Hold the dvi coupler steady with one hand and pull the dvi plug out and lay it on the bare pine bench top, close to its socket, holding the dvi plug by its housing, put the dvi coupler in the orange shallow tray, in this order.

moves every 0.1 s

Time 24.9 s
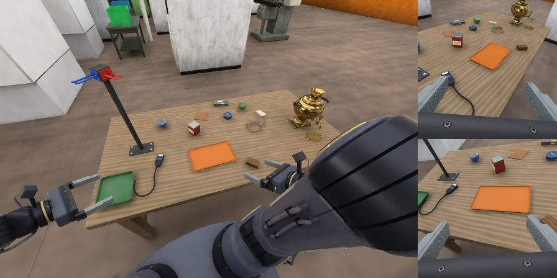C548 R546629325443550565580517557110e541536265 L413629307566535566572496431110e405547230

hold
B500498504
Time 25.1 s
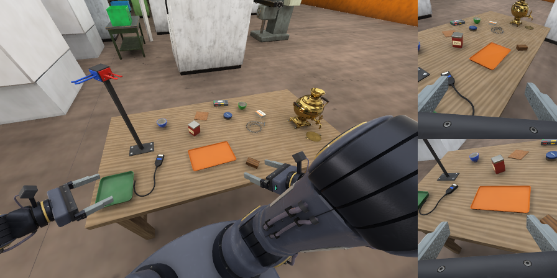C548 R546629325443550565580517557110e541536265 L412629307566535566572496431110e405547230

L501499499 B501492513
R501500500 B503485526
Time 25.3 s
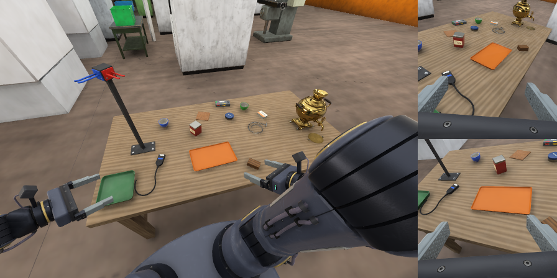C548 R546629325444550565581516557110e541536264 L413629307566535566572496431110e404547231

B505478539
L501500501 B506471551
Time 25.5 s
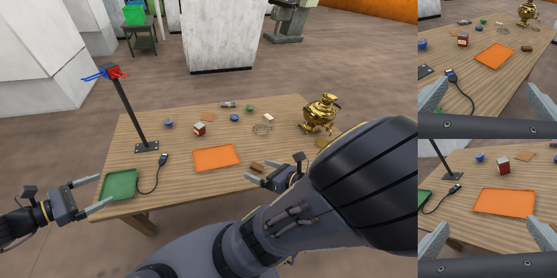C548 R546629325443550565581517557110e541536263 L413629307566535566572496431110e404546232

B507465560
B508460567
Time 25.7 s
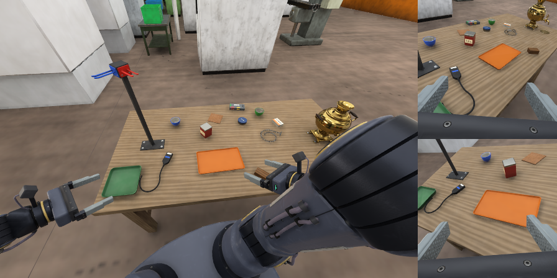C548 R546629325443550565581517557110e540536263 L412629307566535566572496431110e403547232

B509457573
B510455578
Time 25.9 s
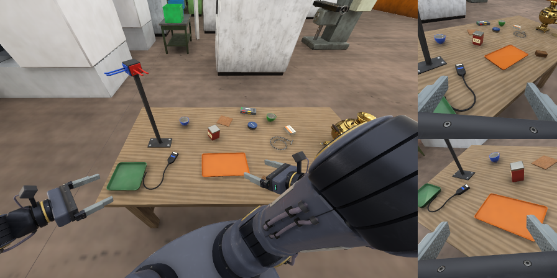C548 R546629325443550565581516557110e541536265 L412629307566535566572496431110e405547231

B510457577
B510457575
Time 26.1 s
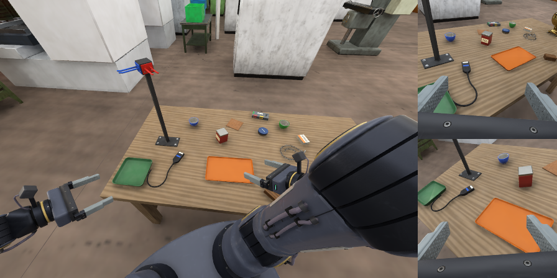C548 R546630325443550565580517557110e540536262 L412629307566535566572496431110e402547232

B509459571
B508462566
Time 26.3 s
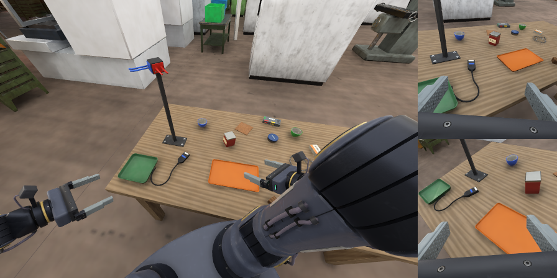C548 R546630325443550565580517557110e540536262 L412629307566535566572496431110e402547232

B507467559
B505473547
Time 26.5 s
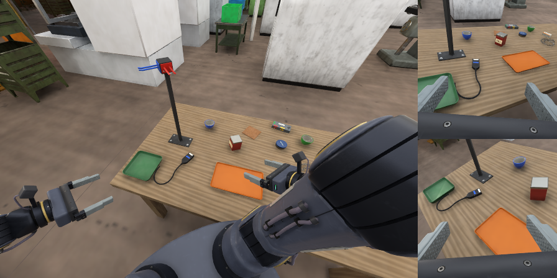C549 R546630325443550565580517557110e540536263 L412629306566535566572496431110e403547231

L499500499 B504479536
B502487522
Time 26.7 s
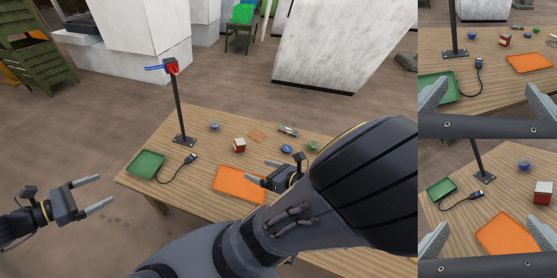C549 R546630325443550565580517557110e540536264 L412629306566535566572496431110e403547231

hold
hold
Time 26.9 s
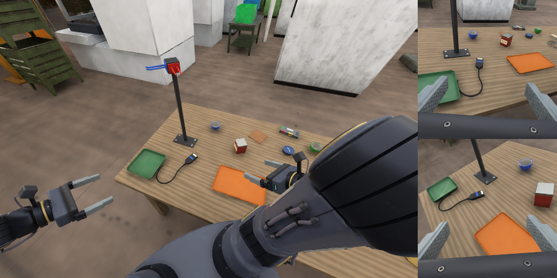C549 R546630325443550565580517557110e541536264 L412629306566535566572496431110e404547230

hold
hold
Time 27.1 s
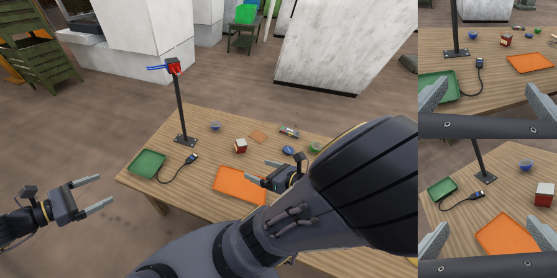C548 R546629325443550565580517557110e541536265 L413629307566535566572496431110e405547230

hold
R495502507500498498460 L504501504500500500460
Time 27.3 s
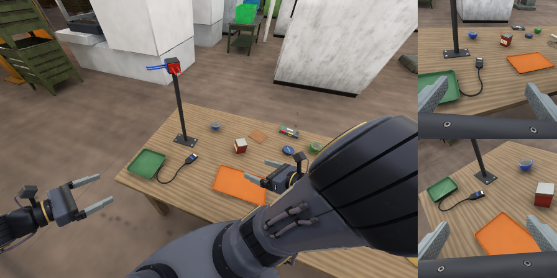C548 R546630325443550565580517557110e541536265 L412629307566535566572496431110e405547230

R488505515500495497460 L507503508499500501460
R481508523499493495460 L511505512499500501460
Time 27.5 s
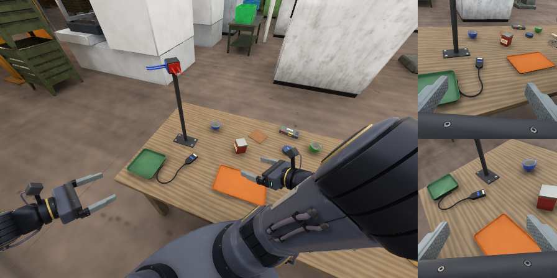C548 R543631329442552562578514561110e543536264 L414630309566536566572496431110e404547231

R477510530499491493500 L513506515499500501500
R472512535499489492460 L515507518499500502500
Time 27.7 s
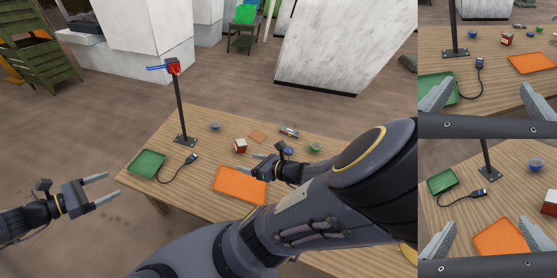C548 R537634337441556557574511566082e547536265 L417631313566537566572496430088e403547233

R470513537499487491469 L518508521498500502464
R470514538500486491500 L520510523498499502500
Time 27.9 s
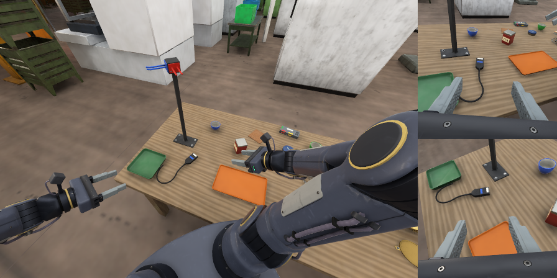C548 R530637344439561551568507573058e555537269 L421633317565539565572496430070e402548235

R469514538500486492500 L520511523498499503500
R468514537500485492500 L521511524498500503500
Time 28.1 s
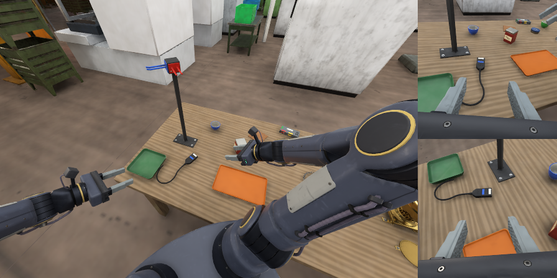C549 R526639350438564546562504579058e563539277 L424635321564541565572497431059e401549238

R469514537500484492500 L520511524498500503500
R470514535500483492500 L520511524498499502500
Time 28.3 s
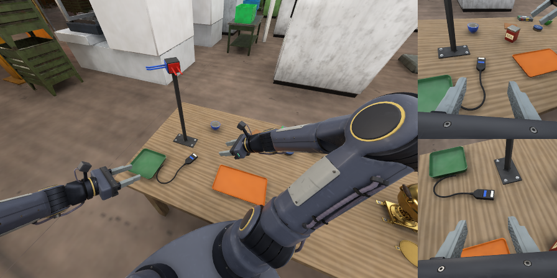C549 R517643360436568536549501587058e570543287 L430638328563544564572497431059e400550242

R471514533500483493500 L520512524498499502500
R473514530500484494500 L520512523498500503500
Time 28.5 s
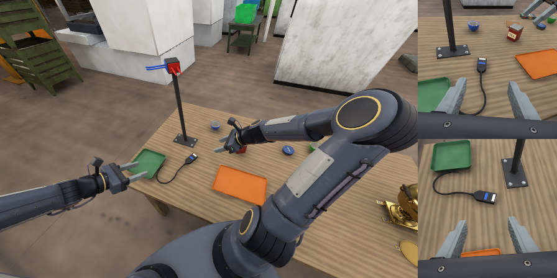C549 R512645366436571529541499591058e573548298 L433640332562545564573497431059e399552247

R475514527500484494500 L520512523498500503500
R475515525500483494500 L520512523498500503500
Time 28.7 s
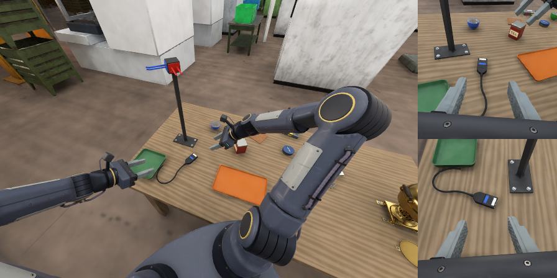C549 R507649372436574521529498596058e572553308 L437643337562547563572497431059e398554252

R477515523500483495500 L519513522497499503500
R478514521500482496500 L520513523497499503500
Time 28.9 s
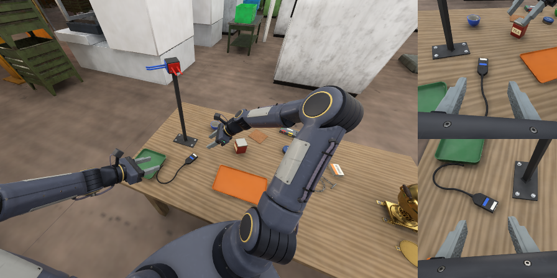C549 R501653378437577511513497599058e569557317 L443647343560551562573497432059e398556257

R479514519500482496500 L520514523497500503500
R481514516500482497500 L518514522498500504500
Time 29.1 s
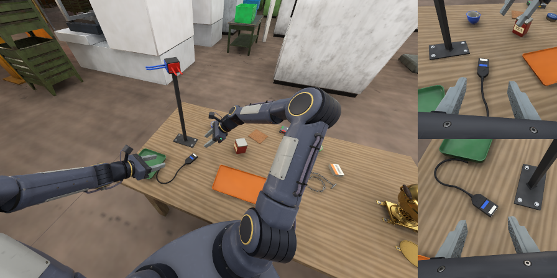C549 R496656382438579502499497600058e565562324 L447650348559553561573497431059e399558262

R482514515500482498500e486528532 L518515522498499504500
R483513513499482499500e486529529 L519515521497499504500
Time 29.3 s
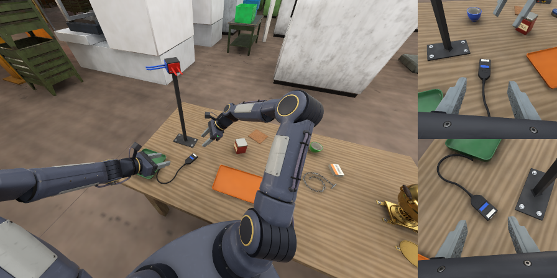C549 R493659385439579493486498599058e562568331 L451654353557556560573498432059e400561268

R484512511499482499500e483530527 L518516521496500503500
R485513509499482499500 L517517520497500504500
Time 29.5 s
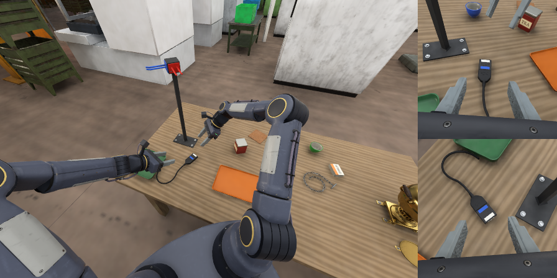C549 R489662388442580484473499596058e559574337 L455657358556559558573498432059e402563274

R487513506499482500500 L515516518497499504500
R488513504499482501500 L514515516497499504500
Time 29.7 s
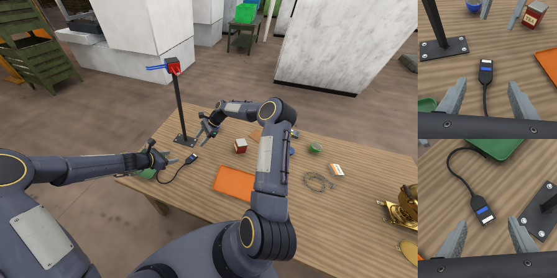C549 R487665389444579475460500592058e555580342 L458661362554562557574499432059e405565279

R489512502499483501500 L513515514497500503500
R491512500499484502500 L511515512497500503500
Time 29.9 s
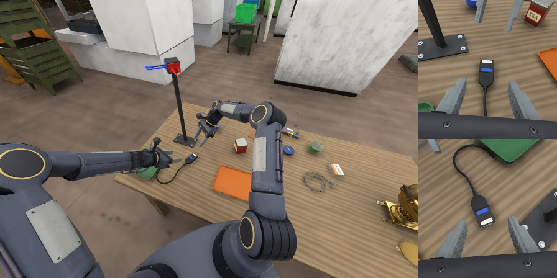C549 R484668389447579468448500586058e551586345 L461664365552565555573499432059e409567284

R493511499498485502500 L509514510497500503500
R495509498498486502500 L508513509498499503500
